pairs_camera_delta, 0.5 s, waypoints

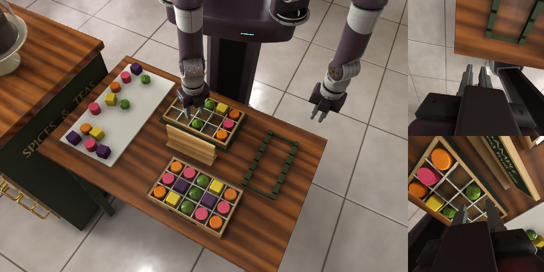R -34 -84 1044, 0 53 85, -86 43 -27, 41. L 381 -67 1012, 0 53 85, -88 -41 25, 16. Base. Camera 939, 0 -52 -85

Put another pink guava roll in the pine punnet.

R: position x=-147 y=-98 z=+56 rotation rx=+0.6 ry=+6.6 rz=+10.3 grip=+8 | L: position x=-1 y=+0 z=+0 rotation rx=+0.0 ry=+0.1 rz=+0.0 | base forward=+0 left=+0 turn_left=+0.0
